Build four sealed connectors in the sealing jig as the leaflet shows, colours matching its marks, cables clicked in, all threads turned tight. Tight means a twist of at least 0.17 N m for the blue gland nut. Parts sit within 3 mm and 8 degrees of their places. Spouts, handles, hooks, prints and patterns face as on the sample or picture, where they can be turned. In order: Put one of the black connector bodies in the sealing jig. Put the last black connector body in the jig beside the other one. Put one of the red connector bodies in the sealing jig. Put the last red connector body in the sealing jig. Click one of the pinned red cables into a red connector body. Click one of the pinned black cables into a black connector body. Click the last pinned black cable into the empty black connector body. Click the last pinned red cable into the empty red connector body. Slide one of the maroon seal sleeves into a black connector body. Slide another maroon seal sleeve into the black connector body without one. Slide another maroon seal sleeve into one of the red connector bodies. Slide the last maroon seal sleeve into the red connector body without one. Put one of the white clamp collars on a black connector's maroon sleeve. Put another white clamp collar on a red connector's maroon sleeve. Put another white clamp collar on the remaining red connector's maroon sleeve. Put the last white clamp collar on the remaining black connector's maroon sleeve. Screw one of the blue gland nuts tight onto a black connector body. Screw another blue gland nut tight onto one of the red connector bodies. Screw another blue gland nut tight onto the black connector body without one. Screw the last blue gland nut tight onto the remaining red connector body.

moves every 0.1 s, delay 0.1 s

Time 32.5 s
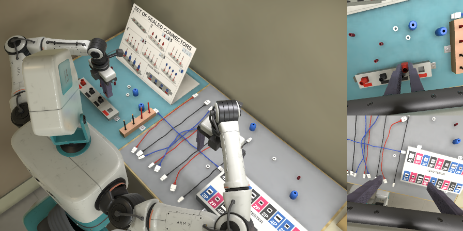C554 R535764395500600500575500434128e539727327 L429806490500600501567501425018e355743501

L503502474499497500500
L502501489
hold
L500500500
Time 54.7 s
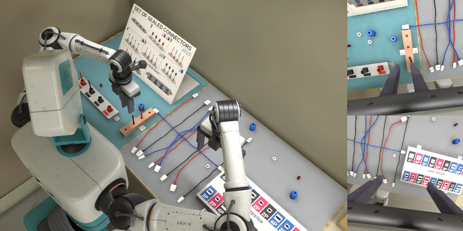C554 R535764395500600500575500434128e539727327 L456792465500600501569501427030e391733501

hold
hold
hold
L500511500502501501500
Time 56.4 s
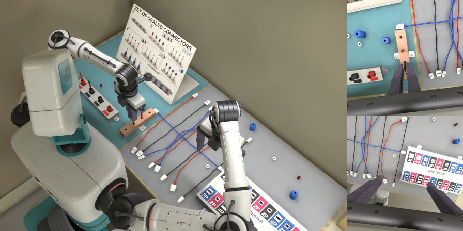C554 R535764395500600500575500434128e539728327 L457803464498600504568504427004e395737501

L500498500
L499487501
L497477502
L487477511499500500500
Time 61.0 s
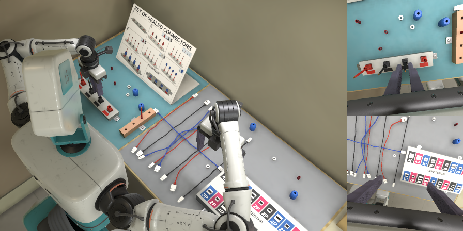C554 R535764395500600500575500434128e539728327 L419801495500600500568500427029e344745497

hold
L500496500
L500485500
L503477499
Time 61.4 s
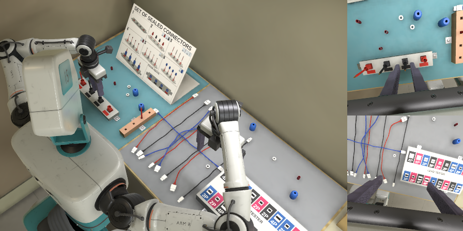C554 R535764395500600500575500434128e539728327 L419798495500600500568500427029e345744497

L510478495
L519484490
L530490484
L539496480
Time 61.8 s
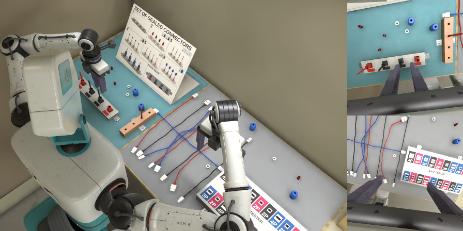C554 R535764395500600500575500434128e539728327 L427790491500600500568500427029e354740500

L542499478e544489508
L542500478e545487504
L542501477
L543502477
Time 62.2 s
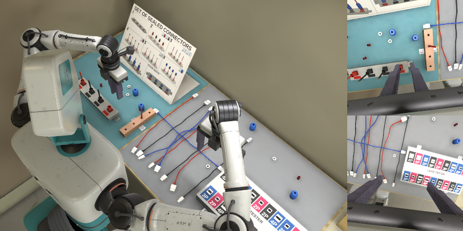C554 R535764395500600500575500434128e539728327 L446790482499600500568501427029e375735503

L543503478
L539503480
L531502484
L521501489
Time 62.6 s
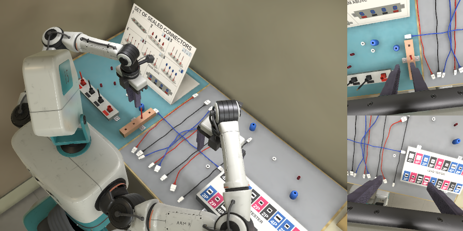C554 R535764395500600500575500434128e539728327 L463791473499600500568501427029e394734501

L510501495
hold
hold
hold
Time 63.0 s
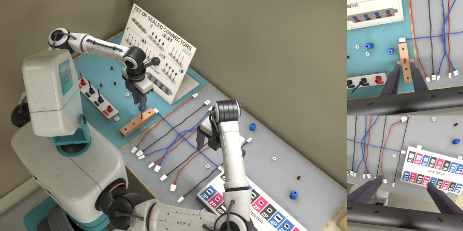C554 R535764395500600500575500434128e539728327 L465792472500600500568500427029e396734500

hold
L500511501498500502500
L500522502497500504500
L500526501e504510501
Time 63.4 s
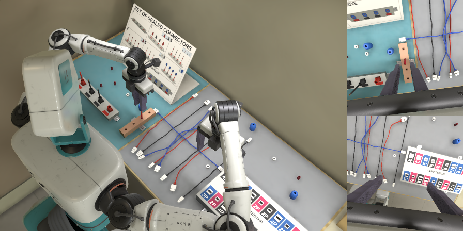C554 R535764395500600500575500434128e539728327 L465796472497600498568501427029e397737500

L501523500e501506501
L500513500e500505501
L500504500e499503501
Le500500500
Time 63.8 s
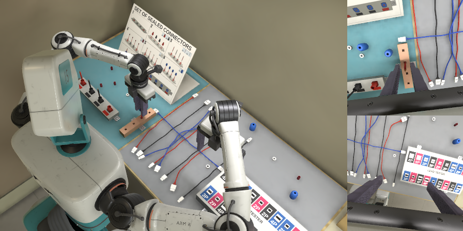C554 R535764395500600500575500434128e539728327 L465803472497600498568501427029e397739501

hold
L500500500500500500471
hold
hold
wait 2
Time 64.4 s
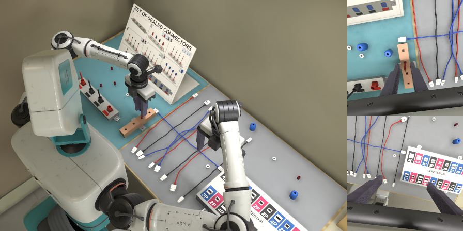C554 R535764395500600500575500434128e539728327 L465803472497600498568501427017e397739501

hold
L500498500
L500488500
L497477501500500499500
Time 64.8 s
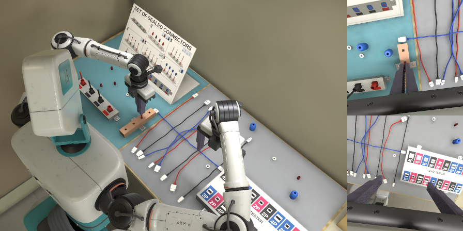C554 R535764395500600500575500434128e539728327 L465802472496600498568501427004e397738501

L485477505
L470483510501500499500
L460488513
L454491515
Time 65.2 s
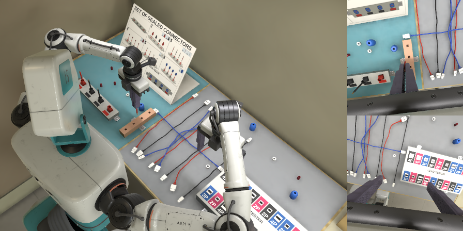C554 R535764395499600500575500434128e539728327 L454792476499600499568500427004e385735502

L452494516500500500500e449501501
L453496515501500500500
L461498512501500500500
L471499509
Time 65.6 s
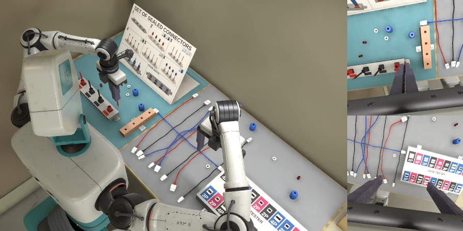C554 R535764395499600500575500434128e539728327 L434791482500600500568500427004e363737502

L485499505
L495500502
L500500500500500500500
hold
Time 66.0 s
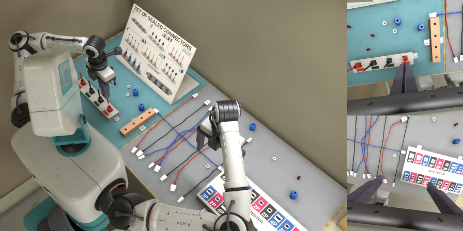C554 R535764395500600500575500434128e539728327 L430790483500600500568500427004e359738501

L500501500
L500508500
L501516500
L500515500
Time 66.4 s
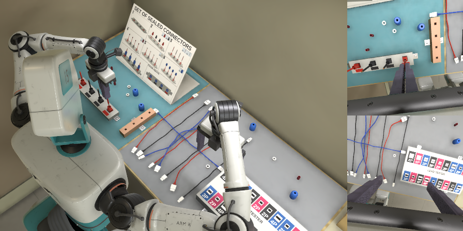C554 R535764395500600500575500434128e539728327 L430794483500600500568500427004e358740501

L500511500
L500509500
L500510500
L500510500
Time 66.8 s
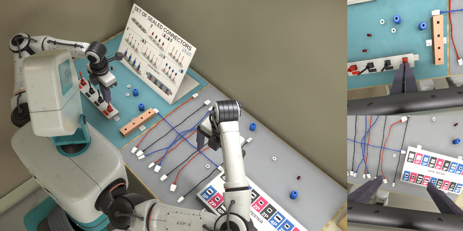C554 R535764395500600500575500434128e539728327 L430798483500600500568500427004e358742501

L500511500
L500512500
L500515500
L500513500
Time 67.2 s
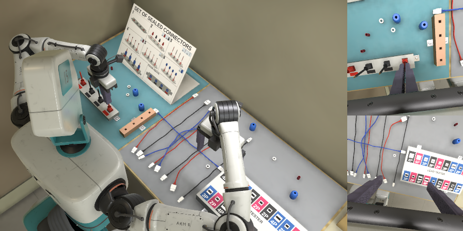C554 R535764395500600500575500434128e539728327 L430801483500600500568500427004e358743501

L500509500
L500506500
L500502500
hold
hold
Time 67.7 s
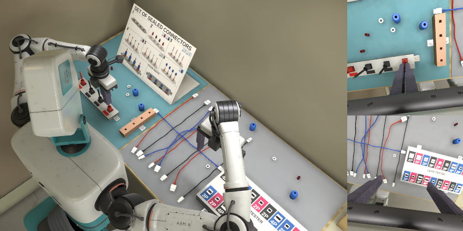C554 R535764395500600500575500434128e539728327 L430801483500600500568500427004e358743501

hold
hold
L500500500
hold
hold
hold
L500500500500500500523
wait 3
